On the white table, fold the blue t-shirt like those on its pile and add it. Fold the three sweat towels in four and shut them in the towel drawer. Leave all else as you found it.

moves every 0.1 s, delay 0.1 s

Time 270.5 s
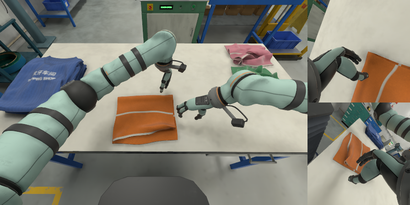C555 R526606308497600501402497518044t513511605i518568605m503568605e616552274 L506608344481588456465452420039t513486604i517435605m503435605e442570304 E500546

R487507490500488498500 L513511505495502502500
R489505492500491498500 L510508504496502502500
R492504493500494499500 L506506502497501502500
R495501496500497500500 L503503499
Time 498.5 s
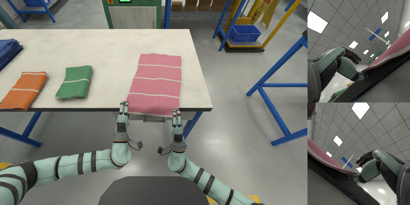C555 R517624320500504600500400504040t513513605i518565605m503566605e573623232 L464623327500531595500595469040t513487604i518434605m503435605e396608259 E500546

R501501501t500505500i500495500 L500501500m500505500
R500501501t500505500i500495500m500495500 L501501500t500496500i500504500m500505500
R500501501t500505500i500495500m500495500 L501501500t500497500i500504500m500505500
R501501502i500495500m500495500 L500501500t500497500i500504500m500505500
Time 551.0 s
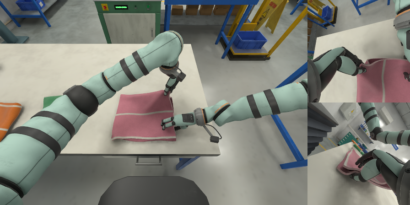C556 R509621302450587501413450500028t513519604i518560605m504559605e601544291 L508603334469590469436456437001t514472605i519457606m504458605e443574303 E500546

Rt500503500i500498500m500497500
Rt500505500i500496500m500495500
Rt500505500m500494500
Rt500505500i500496500m500494500
Rt500504500i500496500m500494500
Rt500504500i500496500m500494500
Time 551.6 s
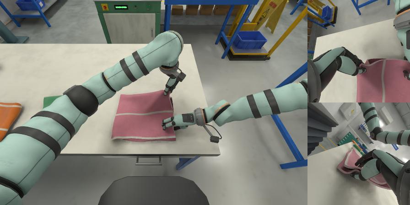C556 R509621302450587501413450500018t513524604i518556605m504553606e601544291 L508603334469590469436456437001t514472605i519457606m504458605e443574303 E500546

Rt500504500i500496500m500494500
Rt500504500i500496500m500494499
Rt500504500i500496500m500494499
Rt500505500i500495500m500494500
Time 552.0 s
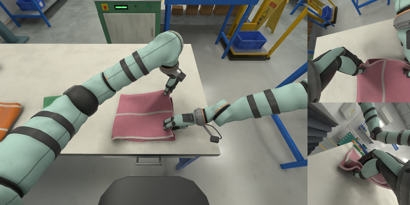C556 R509621302450587501413450500008t513528605i518551605m504546606e601544291 L508603334469590469436456437001t514472605i519457606m504458605e443574303 E500546

Rt500506500i500495500m500495500
Rt500507499i500495500m500494499
Rt500503499i500494500m500494499
Ri500493499m500496498
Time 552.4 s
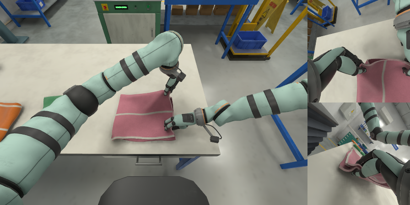C556 R509621302450587501413450500005t512528606i518548606m503543607e601544291 L508603334469590469436456437001t514472605i519457606m504458605e443574303 E500546

Ri500491498
Rt501510498i499495498m500496498
Rt502516496i499493497m501493497
Rt502523493i498490496m501491496
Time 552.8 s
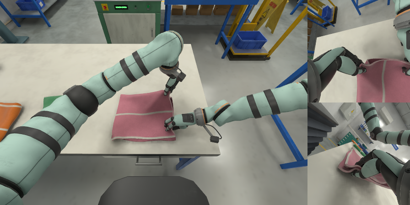C556 R509621302450587501413450500004t512526606i519543606m503542607e601544291 L508603334469590469436456437001t514472605i519457606m504458605e443574303 E500546

Rt503525491i499489495m501490495
hold
Ri498489495
Rt503525491
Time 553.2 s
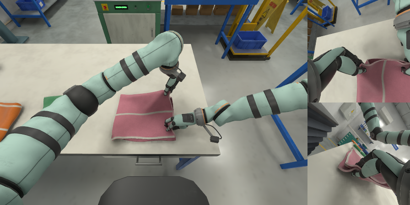C556 R509621302450587501413450500003t512527606i520541605m501542607e601544291 L508603334469590469436456437001t514472605i519457606m504458605e443574303 E500546

Ri497488495
hold
hold
hold
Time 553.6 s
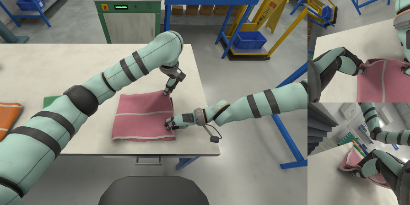C556 R509621302450587501413450500002t510527606i514542605m501542607e601544291 L508603334469590469436456437001t514472605i519457606m504458605e443574303 E500546

hold
hold
hold
Ri502488495
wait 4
R499499499
hold
hold
hold
Re505511495
Re512520489
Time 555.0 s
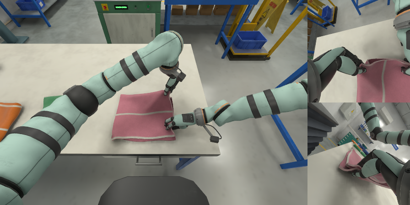C556 R509621302450587500413450500002t510527606i514543605m501542607e601544291 L508603334469590469436456437001t514472605i519457606m504458605e443574303 E500546

R499499499e512521488
Re510519489
Re509517489
Re507517490
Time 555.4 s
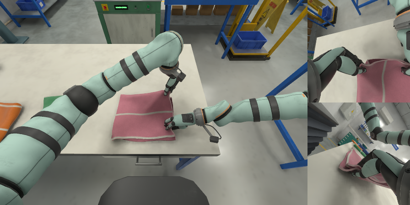C555 R509621302450587501413450500002t510527606i514543605m501542607e606552286 L508603334469590469436456437001t514472605i519457606m504458605e443574303 E500546

Re506517490
Re506518490
Re506519489
Re505520488
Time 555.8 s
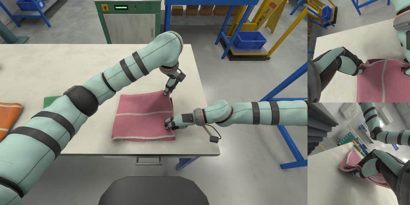C556 R509621302450587500413450500002t510527606i514543605m501542607e609559281 L508603334469590469436456437001t514472605i519457606m504458605e443574303 E500546

R499498499e504522486
R499498498500500501500e503526484
Re502530482
Re500534480
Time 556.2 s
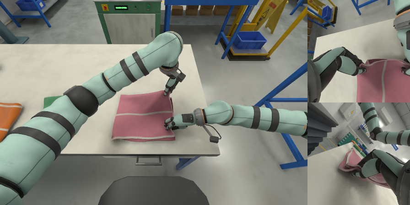C555 R509621302450586500414450500002t510527606i514543605m501542607e612569275 L508603334469590469436456437001t514472605i519457606m504458605e443574303 E500546

R499498500500501499500e498529483 L499498499500501500500
R499494500500501497500e498510495 L497498500501503499500
R497489499501500495500 L496497501501504498500
R496485499501500492500 L494497501502506498500
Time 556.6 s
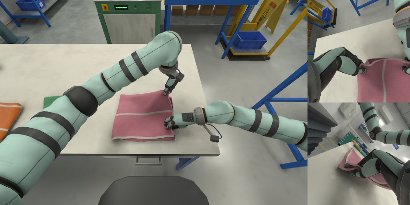C555 R509620303452588500412452501002t510527606i514543605m501542607e611579269 L507603335469590471434457438001t514472605i519457606m504458605e442574303 E500546

R494482499500500490500 L493497501503508497500
R493481499500500489500 L492497501503510496500
R492481499500500489500 L490497502503511496500
R491482499499500489500 L489497502502511496500
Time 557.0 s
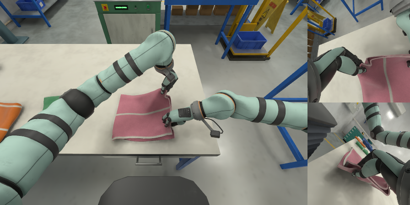C555 R507613303466594501406466500002t511527606i514542605m501542607e610567277 L505602336470593478424463446001t515471605i519457606m504458605e439577302 E500546

R489483499499500488500 L488496501502511494500
R487484499500500489500 L487495501503512493500
R486486499500500490500 L486495501503513492500
R484486499500500490500 L485496500503514492500
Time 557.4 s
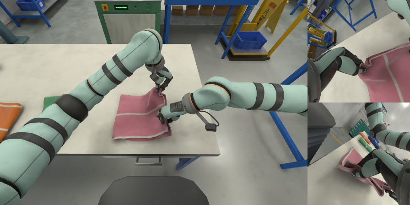C555 R503606303483598500402483501002t511527606i514542605m501542607e604559287 L500601337476596487413473460001t515471605i519457606m504458605e433580300 E500546

R482487498500500490500 L484496500503514492500
R481489498500500490500 L483496501502513492500
R481490499500500490500 L483496501502513492500e490511492
R481492499500500490500 L483497500503513492500
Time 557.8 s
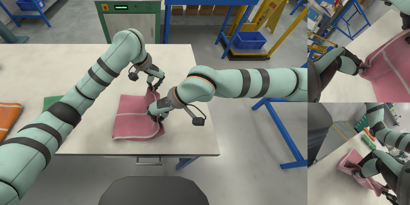C555 R496602303498600500400498501002t511527606i514542605m501542607e594554296 L493600338487599495403486478001t516471605i519457606m504458605e426585297 E500546

R481495499500500490500 L483498500502513492500
R480498498500500489500 L482499501501512491500
R480500498500500489500 L481500502500511489500
R479501498500500489500 L480502502499511489500
